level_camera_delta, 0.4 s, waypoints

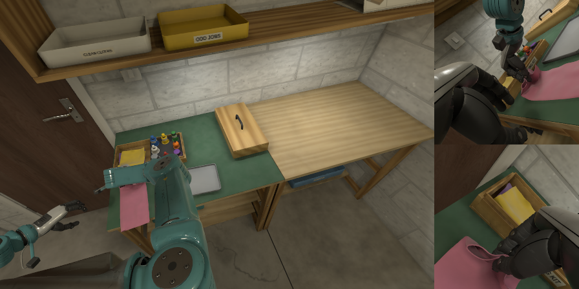R -445 772 479, -1 100 3, -30 -3 95, 0, tips 16 41 125, 24 51 126, 4 50 125. L -564 707 291, 17 91 38, -38 42 -83, 37, tips 15 -21 124, 21 -73 125, 4 -73 126. Base. Camera 1609, -4 75 66, 100 6 0

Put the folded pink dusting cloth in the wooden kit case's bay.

R499502502501501500500t501505496i498499498m500504499 L500500500500500500501t500501500i500499500 B500500500
